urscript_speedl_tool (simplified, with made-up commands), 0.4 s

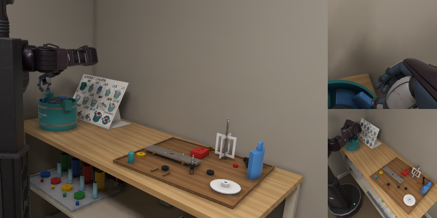R -654 337 1754, -4 100 4, -99 -5 9, 13, tips 12 27 104, 20 52 105, 5 53 104, -8 35 47, -18 35 42. Base. Camera 547, 2 22 97, 100 -7 0

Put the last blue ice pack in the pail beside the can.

speedl(in_tool([0.000, 0.003, -0.035, 0.00, 0.00, 0.00]), a=5)
rq_move(206)
set_thumb([0.000, -0.004, 0.002])
set_index([0.000, 0.000, 0.000])
set_middle([0.000, 0.001, 0.005])
set_ring([0.001, -0.002, 0.015])
set_little([0.002, -0.005, 0.016])
set_base([0.000, 0.000, 0.000])
